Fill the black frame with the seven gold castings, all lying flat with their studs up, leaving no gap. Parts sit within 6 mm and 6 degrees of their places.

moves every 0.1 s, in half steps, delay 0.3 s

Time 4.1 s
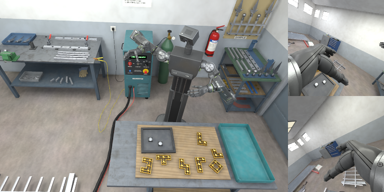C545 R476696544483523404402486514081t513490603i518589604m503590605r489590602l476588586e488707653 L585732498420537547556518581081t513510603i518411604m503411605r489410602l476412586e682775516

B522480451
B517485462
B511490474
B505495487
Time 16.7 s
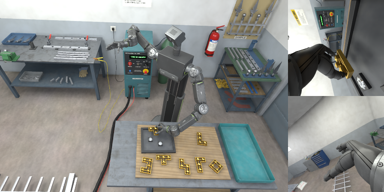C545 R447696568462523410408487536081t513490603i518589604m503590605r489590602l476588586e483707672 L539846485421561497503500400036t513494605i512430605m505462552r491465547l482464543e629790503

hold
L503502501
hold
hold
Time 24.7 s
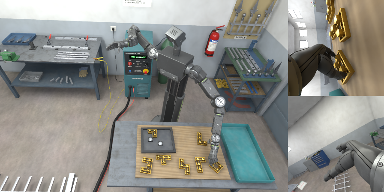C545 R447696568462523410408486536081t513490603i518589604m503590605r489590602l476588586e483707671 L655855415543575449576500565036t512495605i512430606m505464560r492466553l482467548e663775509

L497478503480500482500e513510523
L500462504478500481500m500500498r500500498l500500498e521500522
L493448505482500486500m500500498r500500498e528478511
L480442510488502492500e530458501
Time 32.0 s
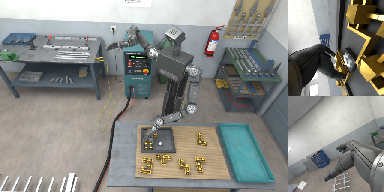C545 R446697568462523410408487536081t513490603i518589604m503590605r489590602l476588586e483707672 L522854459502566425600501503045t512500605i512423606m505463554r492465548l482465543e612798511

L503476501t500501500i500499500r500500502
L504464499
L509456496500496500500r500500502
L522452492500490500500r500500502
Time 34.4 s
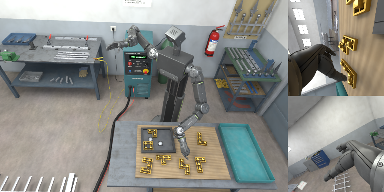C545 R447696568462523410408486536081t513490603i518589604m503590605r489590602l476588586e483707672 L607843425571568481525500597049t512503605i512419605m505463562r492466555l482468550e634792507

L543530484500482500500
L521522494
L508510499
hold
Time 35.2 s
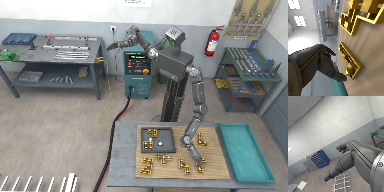C545 R447696568462523410408486536081t513490603i518589604m503590605r489590602l476588586e483707672 L624848419574567500500500600049t512503605i512419605m505463562r492466555l482468550e629790503

L498528501t500498500i500502500
L498536501t500497501i500503501
L498532501t500491501i500509501m500500498r500500499l500499499
L501526502t500497500i500503500m500500501r500500501l501500500
L501516502t500500499i500500499m500500501r500500501
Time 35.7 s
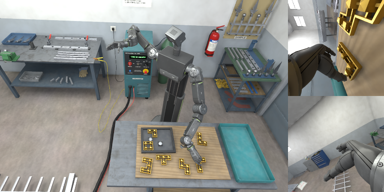C545 R447696568462523410408486536081t513490603i518589604m503590605r489590602l476588586e483707672 L624851419574567500500500600047t512501605i512420606m505463562r492466555l482468550e626790502

L501508502t500501499i500499499l500500501
Lt500498499i500502499
Lt500497500i500504500
Lt500496500i500505500
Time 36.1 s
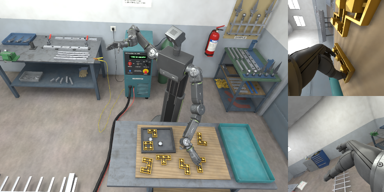C545 R447696568462523410408486536081t513490603i518589604m503590605r489590602l476588586e483707672 L624855419574567500500500600042t512498605i512424606m505463562r492466556l482468550e623791502

Lt500495500i500506500
Lt500497500i500504500
Lt501488500i501513500m500500498r500500498l501500498
Lt501479498i502521498m500500497
L503496501499500498500t501477497i502523497r500500497l501500498
L501490502500500494500t501476497i502523497m500500497l501500498
L501478502500500489500i502524496r500500498
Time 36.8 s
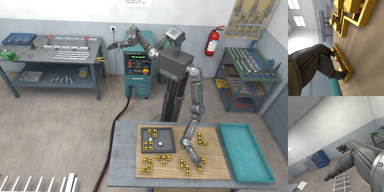C545 R447696568462523410408486536081t513490603i518589604m503590605r489590602l476588586e483707672 L624855419574567500500500600036t512494605i512429605m505463561r492466554l482467549e623791502

L499464503499500487500m500500497r500500498l500500498
L497450508500502489500r500500498l500500498
L487442518500510494500
L475444535499520496500i502523496m500500498r500500498l500500498
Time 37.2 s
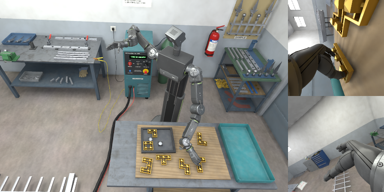C545 R447696568462523410408486536081t513490603i518589604m503590605r489590602l476588586e483707672 L624853419577564500500500600035t513494605i512429605m505463557r492466552l483467547e623791502

L460456558499532498500
L443470581499544498500
L427482600500556500500m500499498r500499498l500499499
L417490615502562499500e577514561
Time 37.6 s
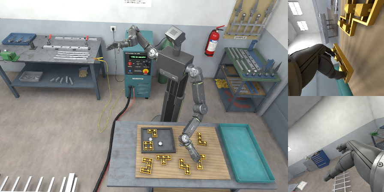C545 R447696568462523410408486536081t513490603i518589604m503590605r489590602l476588586e483707672 L620844423578562492510500600035t513494605i512429605m505463555r492466550l482467544e633792505

L413496621502566499500e563524577
L414496622502568499500e548530587
L413496621500568500500e544520577
L414496618498568501500r499499499l500499500
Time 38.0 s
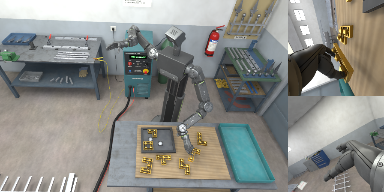C545 R447696568462523410408486536081t513490603i518589604m503590605r489590602l476588586e483707672 L607842439572562467542500591036t513494605i512429605m505462553r492465548l482466543e646794515

L414500618498568501500
L414502618500570500500
L414502618500570500500
L414502618502570499500
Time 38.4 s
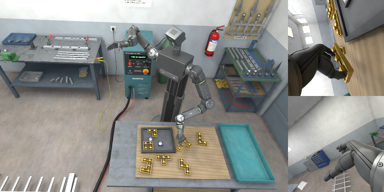C545 R447696568462523410408486536081t513490603i518589604m503590605r489590602l476588586e483707671 L590841460551561440576500565036t513494605i512429605m505462553r491464547l482465543e653796526

L414502618500570500500
L420504610500566500500e512490498
L430506597501558502500
L445512576501546502500
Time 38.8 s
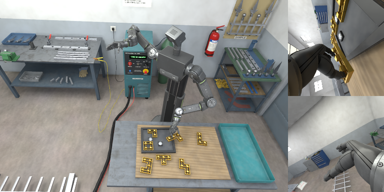C545 R447696568462523410408486536081t513490603i518589604m503590605r489590602l476588586e483707671 L577842476529561426593499536036t513494605i512429605m505462553r491464547l482465543e658794529

L459522556503534501500
L475532535501522502500
L488538519
L497534508500506500500
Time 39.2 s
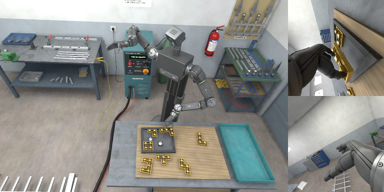C545 R447696568462523410408486536081t513490603i518589604m503590605r489590602l476588586e483707671 L566843489507561421600500508036t513494605i512429605m505462553r491464547l482465543e658794529

L500522504
hold
hold
hold
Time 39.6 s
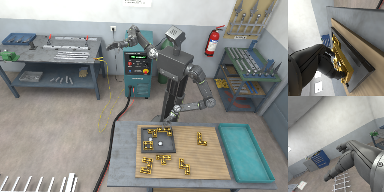C545 R447696568462523410408487536081t513490603i518589604m503590605r489590602l476588586e483707671 L564849492502561421600500503036t513494605i512429605m505462553r491464547l482465543e657796530

hold
L499500498
L497502499501502502500
L496504500
L498504501
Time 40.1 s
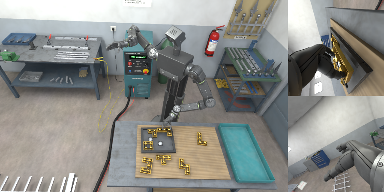C545 R447696568462523410408486536081t513490603i518589604m503590605r489590602l476588586e483707671 L564849492502562421600500503036t513494605i512429605m505462553r491464547l482465543e657796530

L500508500
L503512501
L503516501
L501518504
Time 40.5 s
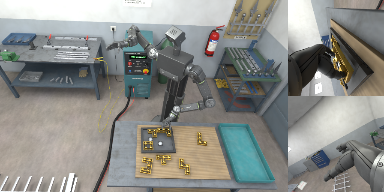C545 R447696568462523410408486536081t513490603i518589604m503590605r489590602l476588586e483707671 L564851491501562421600500502036t513494605i512429605m505462553r491464547l482465543e656796530

L501516504
L503512503500498500500
L503506501
hold
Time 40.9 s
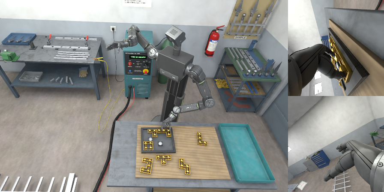C545 R447696568462523410408486536081t513490603i518589604m503590605r489590602l476588586e483707671 L564853492501562421600500502036t513494605i512429605m505462553r491464547l482465543e655797532

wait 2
L503500501503500501500t500488499i501512499
L503500501506500500500t501500500i500501500
Lt500501500i500499500
Lt500501500i500499500
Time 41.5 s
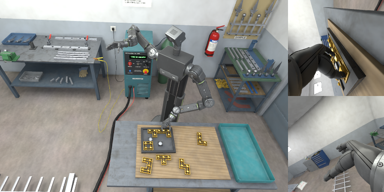C545 R447696568462523410408486536081t513490603i518589604m503590605r489590602l476588586e483707671 L564854492502562422600500503036t512494605i512429605m505462553r491464547l482465543e655797532

Lt500501500i500498500
Lt500502500i500498500
Lt500506500i500493500m500501503r500500502l500500501
Lt500505500m500500505r500501503l500502504
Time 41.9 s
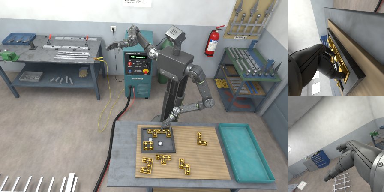C545 R447696568462523410408486536081t513490603i518589604m503590605r489590602l476588586e483707671 L564854492502564423600500503040t512497604i512426605m505462553r491464547l482465543e655797531

Lm500500505r501502504l500501503
L502494499m500500505r500501505
L502488499m500501504r500500503l501500501
L500476500i500499500m500501503r500499503l500500501
L501464502r500500502l500500501
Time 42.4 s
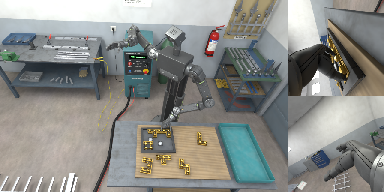C545 R447696568462523410408486536081t513490603i518589604m503590605r489590602l476588586e483707671 L564854492502564423600500503049t512502604i512420605m505462558r492466551l481467546e655797531

L508456499501496502500m500500501l500500501
L519452495501490502500l500500501
L539458490501480502500l500500501
L559466482500468500500l500500501e526484505
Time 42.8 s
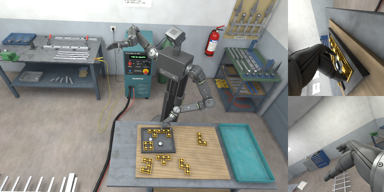C545 R447696568462523410408486536081t513490603i518589604m503590605r489590602l476588586e483707671 L564850492502564423600500503049t512502604i512419605m505464562r492466555l482466547e657796530

L583478475502454499500e529486515
L603486467502442499500l501500501e530486523
L619492464502434499500e530488529
L626494461500430500500e527488531
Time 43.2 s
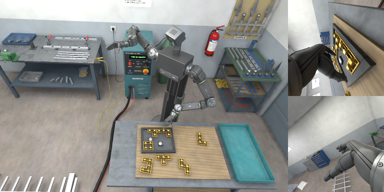C545 R447696568462523410408487536081t513490603i518589604m503590605r489590602l476588586e483707671 L570844490511565425599500515049t512502604i512419605m505463562r492466555l481467549e661793530

L627496458500428500500e521498543
L627498458500426500500l500501501e510512567
L629500457500426500500e496528591
L631500457500426500500e479538604
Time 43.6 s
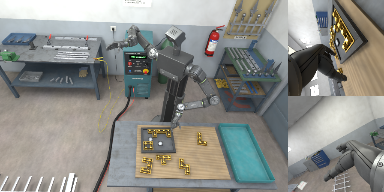C545 R447696568462523410408486536081t513490603i518589604m503590605r489590602l476588586e483707671 L590843484536566434587500548049t512502604i512419605m505463562r492466555l482467549e666790535

L634502458500426500500e461546605
L634502458500428500500e440552595
L627506463500432500500e425554580
L613510466500440500500e418550559
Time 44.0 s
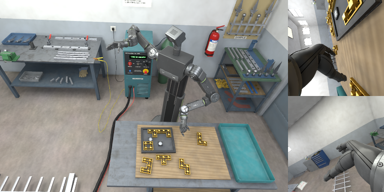C545 R447696568462523410408486536081t513490603i518589604m503590605r489590602l476588586e483707671 L611842477559567455561500579049t512502604i512419605m505463562r492466555l482467550e664795549

L591520474500450500500e419544539
L568532481502464499500e433534521
L543534488500476500500
L521524494500488500500
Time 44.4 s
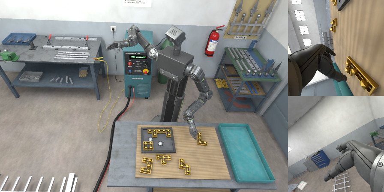C545 R447696568462523410408486536081t513490603i518589604m503590605r489590602l476588586e483707671 L631843471571568479528500596049t512502604i512419605m505463562r492466555l482468550e653803560

hold
hold
hold
hold
